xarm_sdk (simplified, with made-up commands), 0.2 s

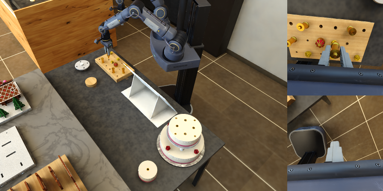R 353 -418 204, 0 0 -100, 0 -100 0, 0. L 527 -87 156, 0 0 -100, 45 -89 0, 22. Base. Camera 567 1359 1235, -15 -65 -75, -97 22 0
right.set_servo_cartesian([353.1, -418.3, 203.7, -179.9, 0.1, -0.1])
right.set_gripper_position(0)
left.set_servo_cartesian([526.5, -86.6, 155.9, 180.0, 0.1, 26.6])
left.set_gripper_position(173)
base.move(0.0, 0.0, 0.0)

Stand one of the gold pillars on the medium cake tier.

right.set_servo_cartesian([353.1, -418.6, 203.7, -180.0, 0.1, -0.1])
right.set_gripper_position(4)
left.set_servo_cartesian([525.2, -30.4, 174.1, 180.2, 0.1, 26.6])
left.set_gripper_position(0)
base.move(0.0, 0.1, 0.0)
